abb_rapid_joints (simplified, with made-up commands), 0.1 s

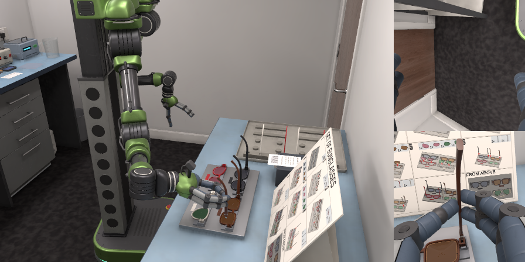R joints 74 34 66 82 -98 14, 470 -785 1024, 93 -31 -18, -31 -95 3, 0, tips 0 -8 145, 12 8 146, -12 8 147. L joints -3 -47 142 0 -103 -12, 234 191 822, 51 -16 -84, -82 20 -54, 126, tips 0 75 145, 12 -74 147, -12 -74 147. Torso joints 595. Base. Camera 461 -1624 1652, -7 89 -44, 100 7 -2
T_ROB_R: MoveAbsJ [74.1,33.6,66.4,82.1,-97.9,14.3], v10, fine, tool0;
T_ROB_R: g_MoveTo 0.0;
T_ROB_R: Set_thumb [0.0,-8.2,145.0];
T_ROB_R: Set_index [11.5,8.1,146.5];
T_ROB_R: Set_middle [-11.5,7.6,146.7];
T_ROB_L: MoveAbsJ [-3.0,-46.6,142.2,0.4,-103.4,-11.9], v10, fine, tool0;
T_ROB_L: g_MoveTo 126.1;
T_ROB_L: Set_thumb [0.0,75.2,145.4];
T_ROB_L: Set_index [11.5,-74.1,146.5];
T_ROB_L: Set_middle [-11.5,-74.1,146.5];
Set_torso [594.8];
Set_base [0.0,0.0,0.0];

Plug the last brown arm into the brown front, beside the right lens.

T_ROB_R: MoveAbsJ [73.6,34.3,65.1,81.4,-97.3,13.9], v60, fine, tool0;
T_ROB_R: Set_thumb [0.0,0.1,141.4];
T_ROB_R: Set_index [11.5,0.2,142.8];
T_ROB_R: Set_middle [-11.5,-0.6,143.3];
T_ROB_L: MoveAbsJ [-3.0,-46.7,142.2,0.4,-103.4,-11.9], v10, fine, tool0;
Set_base [0.1,0.1,0.0];
